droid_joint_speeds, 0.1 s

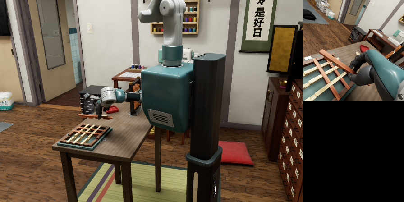R joints 49 30 -64 109 6 -103 100, 577 -91 873, 29 4 -96, 73 -66 19, 8, tips 15 36 125, 24 59 125, 6 59 125, -10 43 56, -22 42 51. Torso joints 666. Base. Camera -408 782 1440, 54 -76 -35, -82 -57 -2

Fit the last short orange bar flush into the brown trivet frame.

[0.23, -1.08, 0.09, -1.39, 0.21, -0.57, 0.29, 1.00, 0.000, 0.000, 0.000, 0.000, 0.000, 0.000, 0.000, 0.000, 0.000, 0.000, 0.000, 0.000, 0.000, 0.000, 0.000, -0.009, 0.000, 0.000, 0.00]
